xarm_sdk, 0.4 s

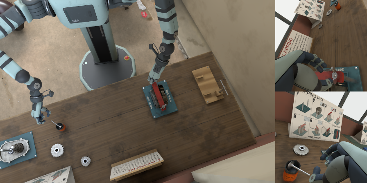R 577 -262 116, 37 30 -88, 83 -54 16, 10, tips 14 24 91, 14 57 91, 6 37 62, -8 34 55. L 440 325 180, 0 1 -100, -80 60 1, 25, tips 12 -20 104, 20 -59 105, 5 -58 105, -9 -34 55. Base. Camera 879 213 1335, -31 2 -95, 12 99 -2
right.set_servo_cartesian([577.2, -262.4, 116.1, 169.5, -26.5, 61.7])
right.set_gripper_position(106)
right.move_thumb(14.3, 24.2, 90.7)
right.move_index(14.4, 56.8, 91.5)
right.move_middle(5.6, 36.7, 62.3)
right.move_ring(-8.2, 33.9, 55.3)
left.set_servo_cartesian([440.1, 324.7, 180.4, 179.6, 0.6, -126.7])
left.set_gripper_position(268)
left.move_thumb(12.4, -20.2, 104.3)
left.move_index(20.0, -58.5, 105.3)
left.move_middle(4.9, -57.9, 104.9)
left.move_ring(-8.7, -33.9, 55.1)
base.move(0.0, 0.0, 0.0)

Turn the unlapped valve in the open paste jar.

right.set_servo_cartesian([586.0, -252.2, 98.3, 177.0, -11.2, 52.1])
right.set_gripper_position(117)
right.move_thumb(14.3, 22.9, 90.6)
right.move_index(14.4, 53.3, 91.0)
right.move_middle(4.6, 36.7, 62.3)
right.move_ring(-8.2, 33.9, 55.4)
left.set_servo_cartesian([440.3, 325.0, 180.3, 179.6, 0.6, -126.7])
left.set_gripper_position(267)
left.move_thumb(12.3, -20.2, 104.3)
left.move_index(19.9, -58.6, 105.2)
left.move_middle(5.1, -58.3, 104.9)
left.move_ring(-8.7, -33.9, 55.3)
base.move(0.0, -0.1, 0.0)
